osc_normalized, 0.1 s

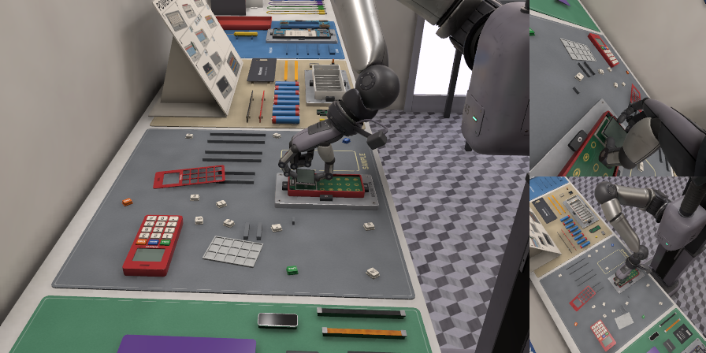R 391 10 30, 7 -2 -100, 100 1 7, 18, tips 14 18 91, 14 60 92, 5 38 54, -8 35 49. Base. Camera 417 764 473, 5 -86 -50, -100 -6 -1

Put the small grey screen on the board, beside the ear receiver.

[-0.001, -0.001, -0.011, -0.009, -0.001, 0.007, 0.93, 0.000, 0.000, 0.000, 0.000, 0.000, 0.000, 0.000, 0.000, 0.000, 0.000, 0.000, 0.000, 0.000, 0.000, 0.000]
